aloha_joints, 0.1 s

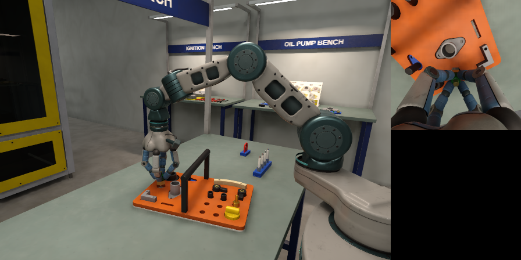R joints 40 -55 41 78 0 61 -14, 638 18 60, 0 0 -100, 87 50 0, 16, tips 0 -17 157, 18 0 157, 0 17 158, -17 0 157. Torso joints 591. Base. Camera 131 551 413, 55 -80 -26, -82 -57 1
[0.697, -0.966, 0.711, 1.363, 0.002, 1.065, -0.252, 0.10, 0.000, -0.017, 0.157, 0.018, 0.000, 0.157, 0.000, 0.017, 0.158, -0.017, 0.000, 0.157, 0.591, 0.000, 0.000, 0.000]

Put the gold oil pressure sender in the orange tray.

[0.698, -0.967, 0.709, 1.364, 0.000, 1.063, -0.252, 0.01, 0.000, -0.003, 0.149, -0.005, 0.000, 0.144, 0.000, -0.007, 0.144, 0.005, 0.000, 0.144, 0.591, 0.000, 0.000, 0.000]
